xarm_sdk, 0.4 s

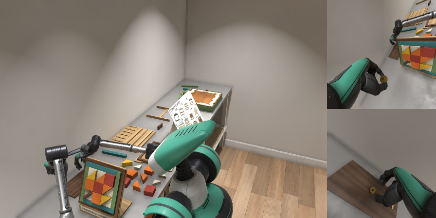R 761 -108 79, -1 1 -100, 100 1 -1, 34, tips 15 22 124, 24 71 125, 6 71 125, -10 40 66, -21 39 59. L 528 240 348, 0 0 -100, -82 57 0, 9, tips 16 -30 124, 16 -64 125, 7 -45 63, -10 -43 56, -22 -42 51. Base. Camera -219 867 1089, 38 -82 -43, -91 -42 0
right.set_servo_cartesian([761.0, -108.5, 79.0, -179.4, -0.3, 90.8])
right.set_gripper_position(301)
right.move_thumb(15.0, 22.2, 124.3)
right.move_index(23.5, 70.9, 125.2)
right.move_middle(6.3, 71.3, 125.0)
right.move_ring(-10.2, 40.0, 66.4)
right.move_little(-21.4, 39.2, 59.5)
left.set_servo_cartesian([528.5, 240.0, 348.0, -179.9, 0.2, -124.6])
left.set_gripper_position(79)
left.move_thumb(15.6, -30.4, 124.5)
left.move_index(16.1, -63.8, 125.0)
left.move_middle(6.7, -44.8, 63.0)
left.move_ring(-10.1, -43.3, 55.6)
left.move_little(-22.0, -42.2, 51.0)
base.move(0.0, 0.0, 0.0)

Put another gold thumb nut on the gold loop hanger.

right.set_servo_cartesian([763.6, -104.8, 64.4, -179.7, -0.4, 90.6])
right.set_gripper_position(302)
right.move_thumb(15.1, 22.1, 124.3)
right.move_middle(6.3, 70.6, 125.0)
right.move_ring(-10.3, 40.0, 66.5)
right.move_little(-20.7, 39.1, 59.5)
left.set_servo_cartesian([528.1, 239.5, 348.4, -179.9, 0.2, -124.6])
left.set_gripper_position(0)
left.move_thumb(16.1, -40.8, 121.9)
left.move_index(17.1, -53.9, 122.3)
left.move_ring(-10.3, -43.6, 55.4)
left.move_little(-21.4, -41.7, 51.3)
